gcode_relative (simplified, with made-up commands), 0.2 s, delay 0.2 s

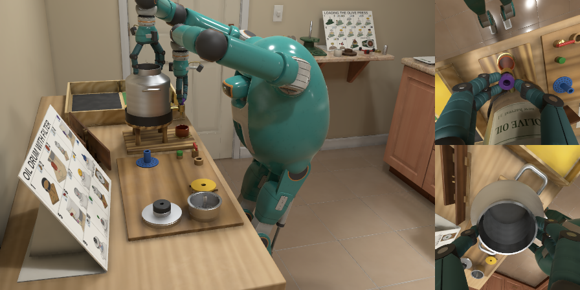R 483 -5 291, 1 -1 -100, -83 -56 0, 87, tips 0 -54 145, 12 50 146, -12 50 146. L 363 -5 171, 0 1 -100, 35 94 1, 19, tips 0 19 145, 12 -18 146, -12 -16 146. Base. Camera 674 1483 683, -27 -87 -42, -96 28 4

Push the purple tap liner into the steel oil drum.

T1 G91 G1 X0.0 Y0.0 Z0.0 A0.0 B0.0 C0.0 S72.4
T2 G91 G1 X-0.5 Y-0.9 Z7.7 A0.0 B0.0 C0.0 S25.9
T2 M100 (thumb) 0.0 1.0 0.1
T2 M100 (middle) 0.0 -1.0 0.1
